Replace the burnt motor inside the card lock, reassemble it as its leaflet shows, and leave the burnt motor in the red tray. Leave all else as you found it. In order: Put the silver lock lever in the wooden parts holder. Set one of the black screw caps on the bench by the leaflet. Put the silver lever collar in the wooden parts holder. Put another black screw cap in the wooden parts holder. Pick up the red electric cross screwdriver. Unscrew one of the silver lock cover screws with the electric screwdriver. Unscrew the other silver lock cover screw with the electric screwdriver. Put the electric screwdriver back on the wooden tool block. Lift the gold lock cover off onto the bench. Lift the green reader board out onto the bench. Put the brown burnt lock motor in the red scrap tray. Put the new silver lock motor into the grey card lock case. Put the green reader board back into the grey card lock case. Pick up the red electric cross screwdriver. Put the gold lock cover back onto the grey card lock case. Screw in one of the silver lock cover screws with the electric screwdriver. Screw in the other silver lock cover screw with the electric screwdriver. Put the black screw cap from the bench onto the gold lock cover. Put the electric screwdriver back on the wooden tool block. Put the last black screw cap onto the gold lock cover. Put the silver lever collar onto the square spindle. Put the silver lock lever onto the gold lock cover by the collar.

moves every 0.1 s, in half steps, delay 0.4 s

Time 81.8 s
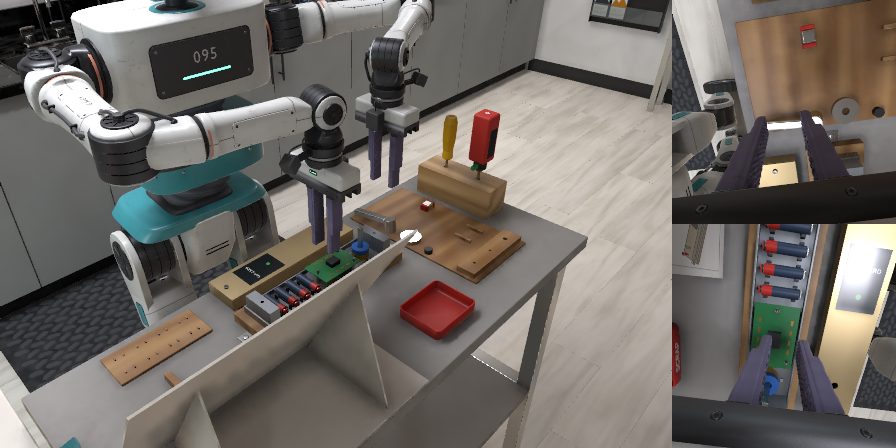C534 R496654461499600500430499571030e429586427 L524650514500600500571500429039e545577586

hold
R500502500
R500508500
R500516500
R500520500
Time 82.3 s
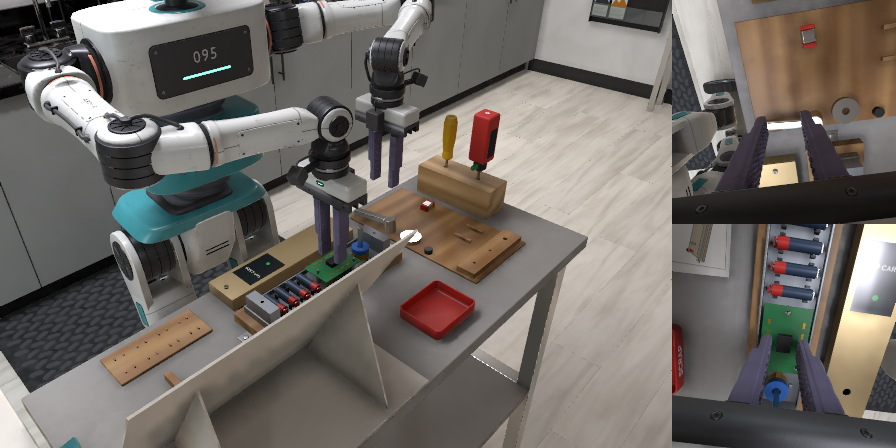C534 R497658460500600500430500571030e429587427 L524649514500600500571500429039e545577586

R500520500500498500500
hold
R500504500
hold
R500500500500500500470
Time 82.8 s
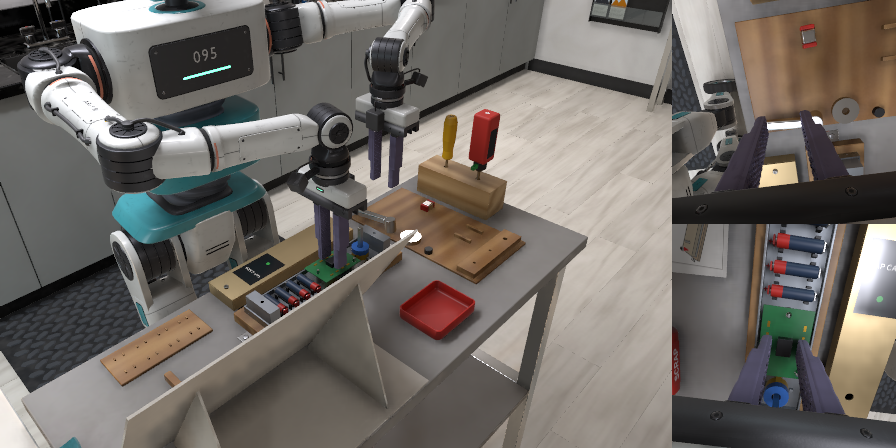C534 R497661460500600500429500571030e429589428 L524650514500600500571500429039e545577586

hold
hold
hold
hold
hold
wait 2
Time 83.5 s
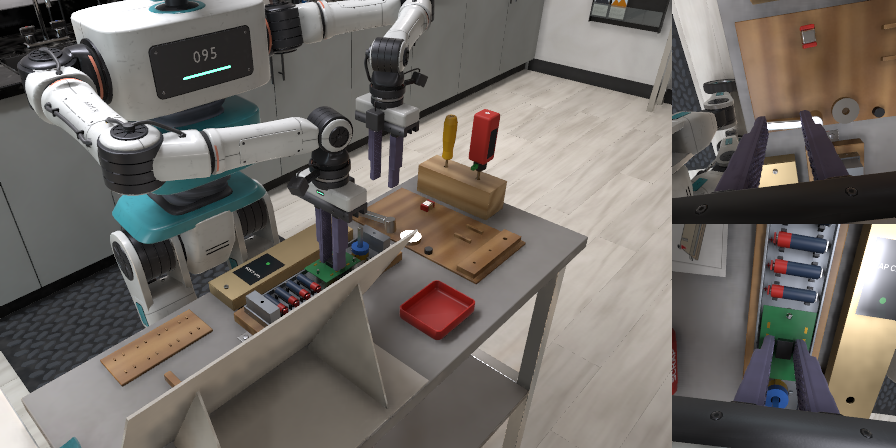C534 R497662460500600500429500570017e429589428 L524649514500600500571500429039e545577586

R500490500
R498476501
R497462503
R489460511
R467482532
R445508553
R436522563
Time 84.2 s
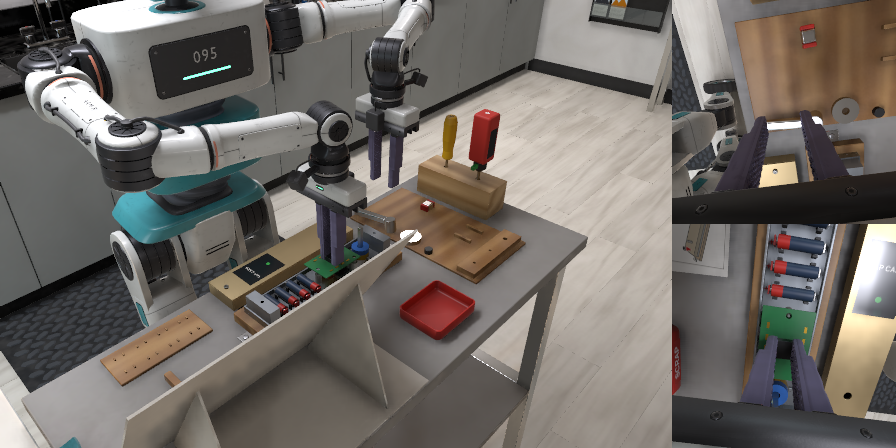C534 R496657460500600500429500570017e429587427 L524650514500600500571500429039e545577586

R438522562
R449522551
R463522538
R478524521
R491526510
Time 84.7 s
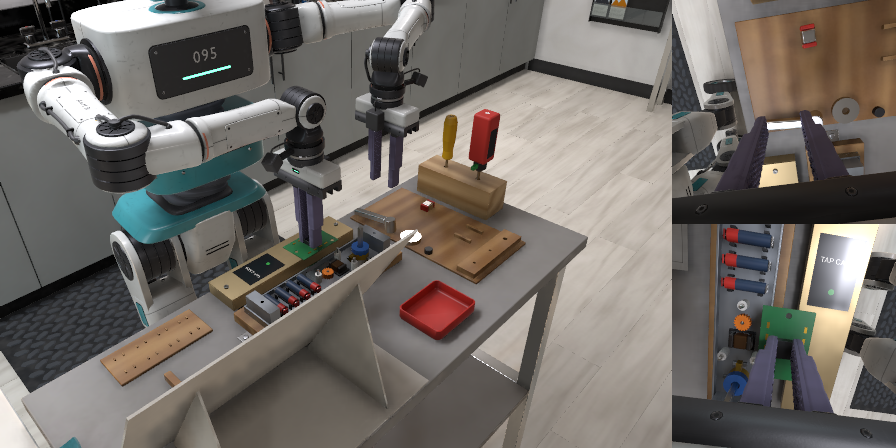C534 R483658474501600499429501570017e426588425 L524649514500600500571500429039e545577586

R497524503
R501518502500500500515
R500510500500500500513
R500504500
hold
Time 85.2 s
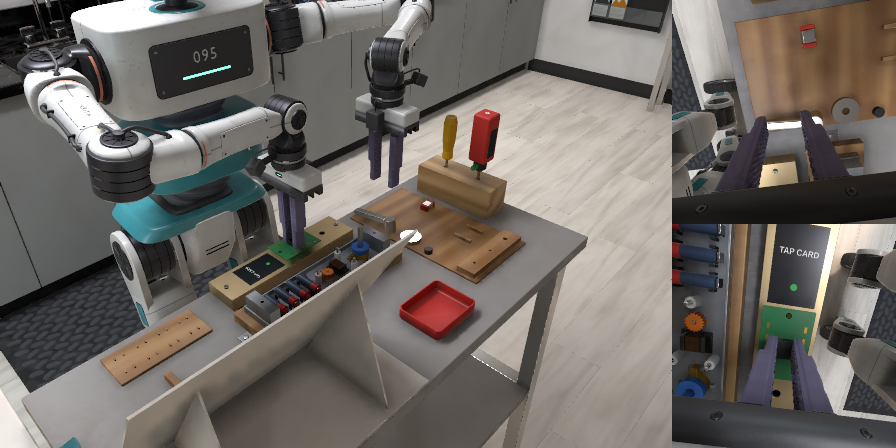C534 R477665479500600500429500570017e426591425 L524650514500600500571500429039e545577586

hold
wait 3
R500486500 L494500489
R499474496 L488498473
R486464480 L477494451
R470460460 L467492429
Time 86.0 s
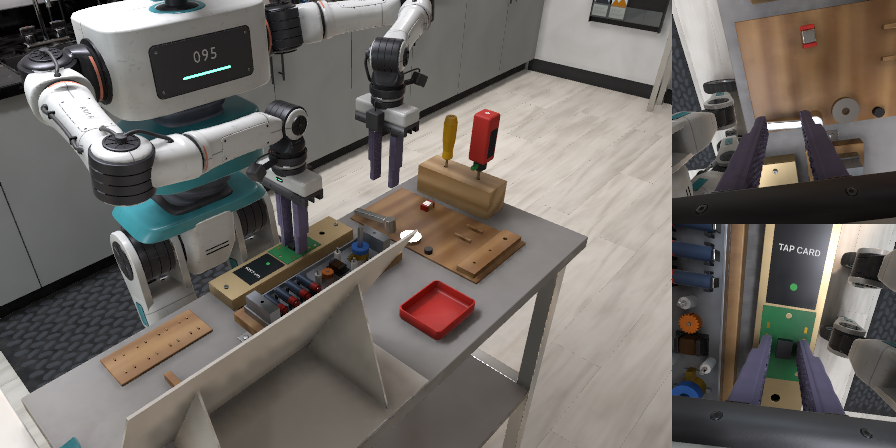C534 R477666479500600500429500570030e426592425 L524649514500600500571500429039e545577586

R451468437 L459490413
R439480423 L454488406
R436486415 L451488405e493484390
R436486415 L454490406e484484395
R435484418 L456492406e476490398
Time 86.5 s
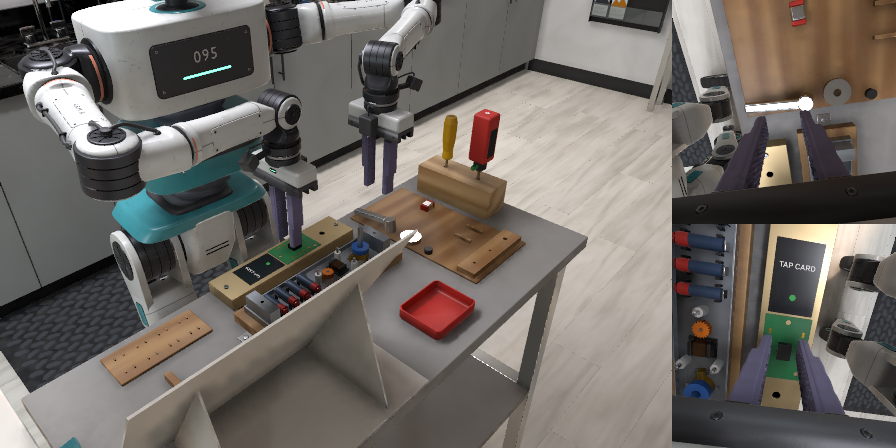C534 R473658473500600500429500570030e417587419 L518648502500600501571501429039e547574567

R435484418 L454498406e470496402
R437484417 L459520415
R437486417 L467544429
R441486422 L479558455
R447488432e423488506 L490562480
